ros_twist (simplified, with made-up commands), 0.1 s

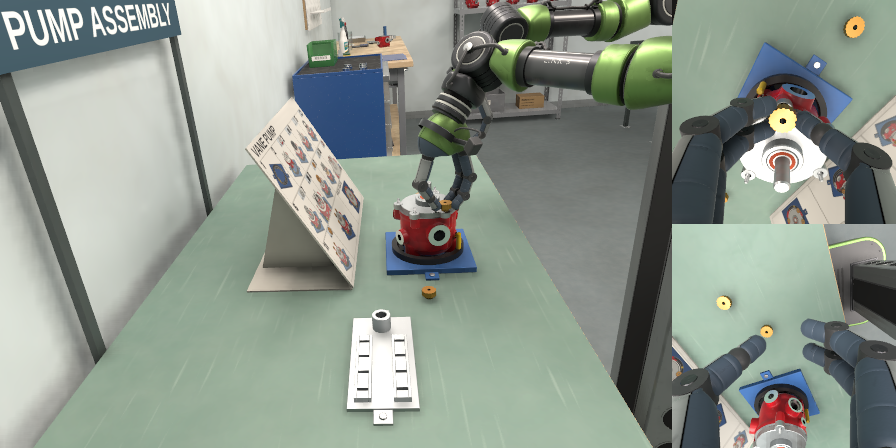R 295 -162 1011, 0 0 -100, -99 12 0, 30, tips 0 -24 146, 12 23 147, -12 23 146. L 323 131 977, -1 0 -100, 81 58 -1, 15, tips 0 17 145, 12 -15 146, -12 -14 146. Base. Camera 280 959 1319, 26 -87 -41, -97 -24 -9

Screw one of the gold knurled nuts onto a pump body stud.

right_twist: {linear: {x: 0.000, y: 0.000, z: 0.000}, angular: {x: 0.00, y: 0.00, z: 0.00}}
right_gripper: {position: 0.030}
right_thumb: {thumb_x: 0.000, thumb_y: 0.000, thumb_z: 0.000}
right_index: {index_x: 0.000, index_y: 0.000, index_z: 0.000}
right_middle: {middle_x: 0.000, middle_y: 0.000, middle_z: 0.000}
left_twist: {linear: {x: 0.000, y: 0.000, z: 0.000}, angular: {x: 0.04, y: 0.03, z: -1.62}}
left_gripper: {position: 0.000}
left_thumb: {thumb_x: 0.000, thumb_y: 0.000, thumb_z: 0.000}
left_index: {index_x: 0.000, index_y: 0.000, index_z: 0.000}
left_middle: {middle_x: 0.000, middle_y: 0.000, middle_z: 0.000}
cmd_vel: {linear: {x: 0.000, y: 0.000}, angular: {z: 0.00}}
